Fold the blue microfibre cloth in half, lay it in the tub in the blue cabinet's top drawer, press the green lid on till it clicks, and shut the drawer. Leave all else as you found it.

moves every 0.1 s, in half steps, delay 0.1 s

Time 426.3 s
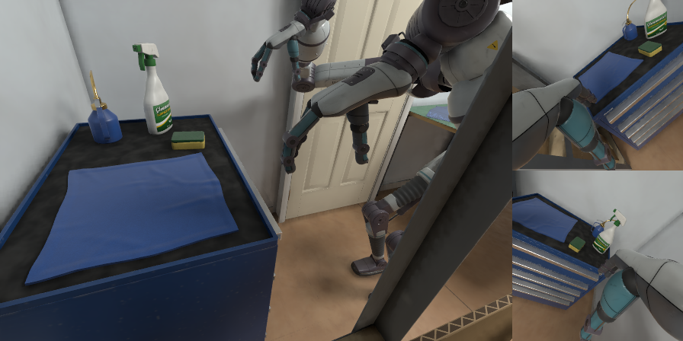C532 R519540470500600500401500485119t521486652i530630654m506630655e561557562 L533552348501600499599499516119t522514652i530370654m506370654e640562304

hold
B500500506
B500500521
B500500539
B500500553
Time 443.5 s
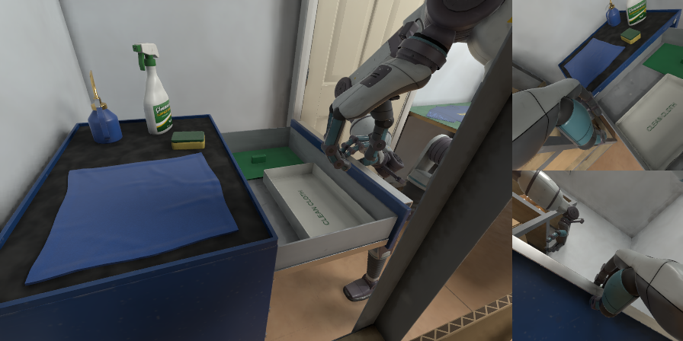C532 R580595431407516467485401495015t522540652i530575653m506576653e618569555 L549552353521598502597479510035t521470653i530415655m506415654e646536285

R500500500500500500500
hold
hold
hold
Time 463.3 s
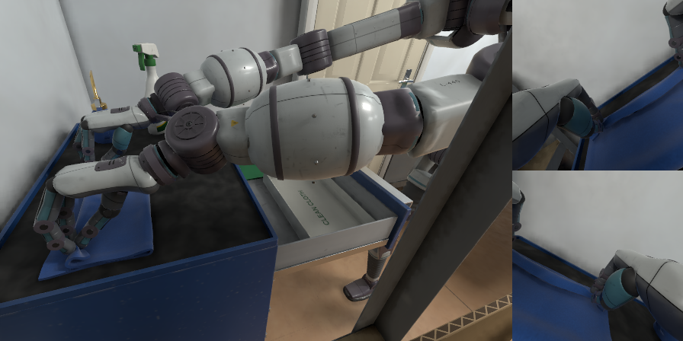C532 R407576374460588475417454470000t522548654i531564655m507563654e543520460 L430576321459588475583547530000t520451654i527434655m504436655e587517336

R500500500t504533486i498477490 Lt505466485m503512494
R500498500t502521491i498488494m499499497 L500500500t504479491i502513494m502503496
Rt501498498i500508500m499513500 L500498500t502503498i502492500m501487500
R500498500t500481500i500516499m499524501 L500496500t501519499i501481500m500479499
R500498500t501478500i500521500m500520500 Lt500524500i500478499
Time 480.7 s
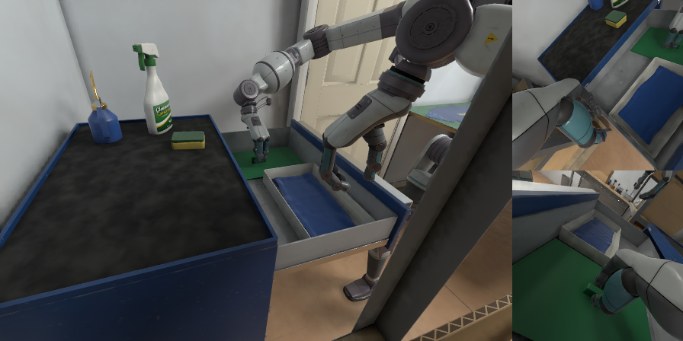C532 R507616464501600500533500405010t521543653i529573654m506574654e570518556 L551563351534594499594466499030t521467653i530416654m506417655e645509275

R494456493504500489500
R492434488509500478500e471478476
R495416485512500470500e465474469
R505412483513500468500e469476470
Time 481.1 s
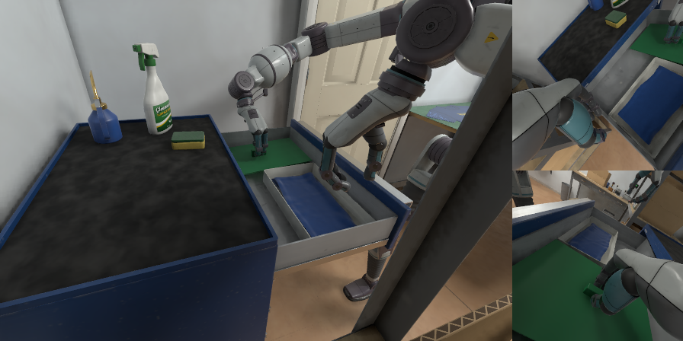C532 R506603463514599505533500406010t521543653i529573654m506573654e565514553 L551563351534594499594466499030t521467653i530416654m506417655e645510275

R527416476508500480500e484476492
R548424465e501472513
R563432456499500504500e513474527
R565438450496502511500e518474531
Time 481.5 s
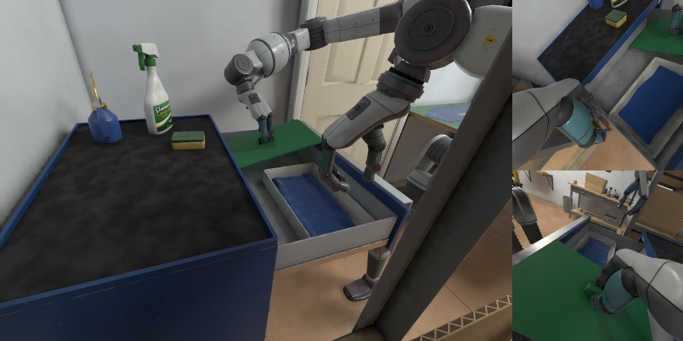C532 R513589457522597508533501406010t521543653i529573654m506573654e563511553 L551563351534594500594466498030t521467653i530416654m506417655e645510275

R568450447494508515500e523476535
R570464448493516517500
R567474449495524519500
R564482452495528519500
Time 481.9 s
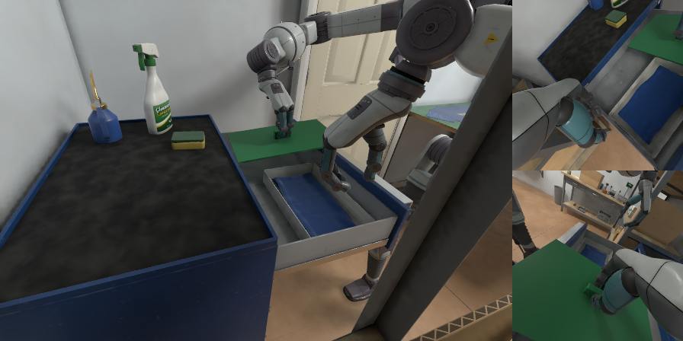C532 R528579444508600504522502403010t521543653i529573654m506573654e570504562 L551563351534594500594466498030t521467653i530416654m506417655e645510275

R554486455494532515500
R540492458494536510500
R526496461496538505500
R518498466497538501500
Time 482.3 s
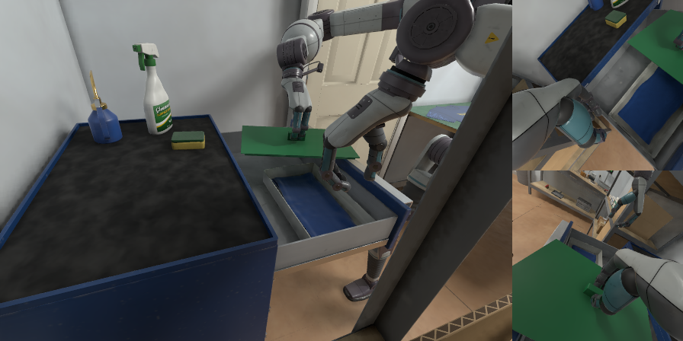C532 R536577436501600501500501400010t521543653i529573654m506573654e573503565 L551563351534594500594466499030t521467653i530416654m506417655e645510275

R513500467497538501500
R513500467499538502500e491506490
R511500466499538502500
R510498465499540502500
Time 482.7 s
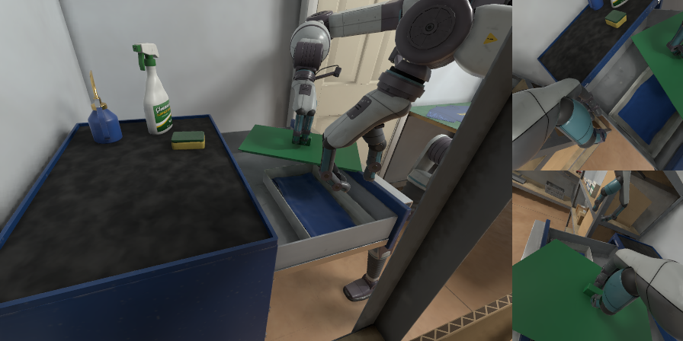C532 R539577428500600500469500405010t521543653i529573654m506573654e571505563 L551563351534594499594466499030t521467653i530416654m506417655e645510275

R511502466500540500500
R511500466499538502500
R511502466499538502500
R510500465499538502500
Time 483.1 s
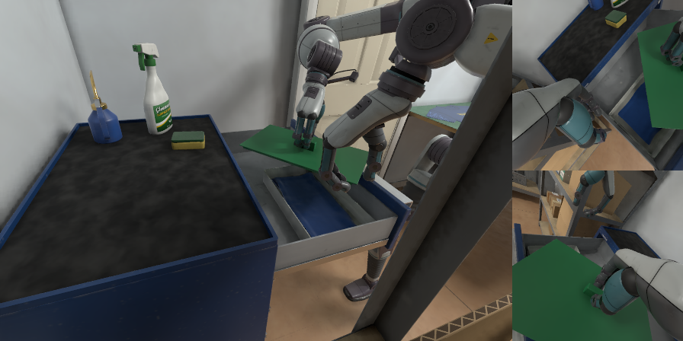C532 R541577422500600500447500415010t521543653i529573654m506573654e568510559 L551563351534594499594466499030t521467653i530416654m506417655e645510275

R511502466500538500500
R510502465502540501500e473536448
R511504466502540501500e473536444
R511502468501538503500e474540440
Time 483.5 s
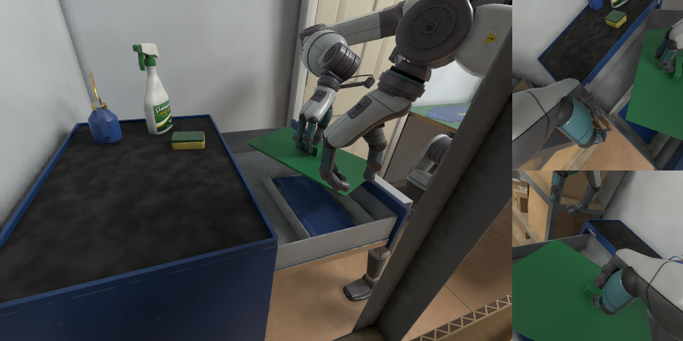C532 R543578414501600499425500434010t521543653i529573654m506573654e564517550 L551563351534594499594466499030t521467653i530416654m506417655e645510275

R510508470501538503500e477544439
R509518471502538501500e481546434
R510542465502534501500e487554430
R514572460502526501500t502527489e495564431
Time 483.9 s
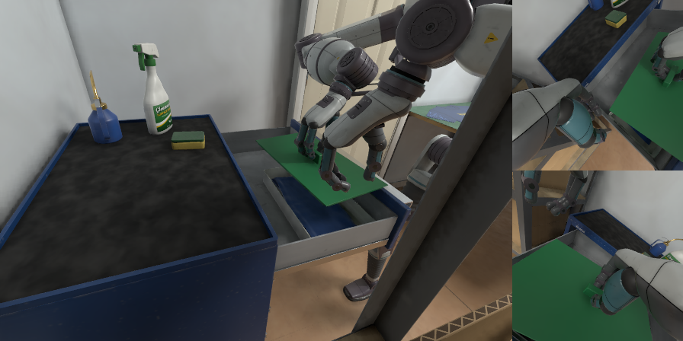C532 R545580408500600499410499457010t521543653i529573654m506573654e559526538 L551563351534594499594466499030t521467653i530416654m506417655e645510275

R513586467502516501500e504562448
R508580480502508501500e509548467
R504562491e511532483
R504546495e509522493
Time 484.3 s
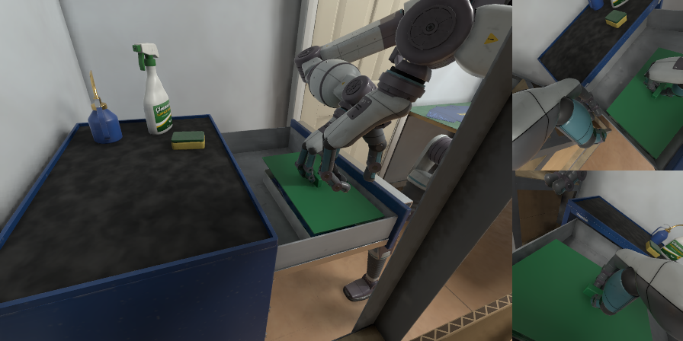C532 R547597402500600500406500467010t521543652i529573654m506573654e559538527 L551563351534594499594466499030t521467653i530416654m506417655e645510275

R501522498499500502500e505510498
Re503504499
R500500500
hold
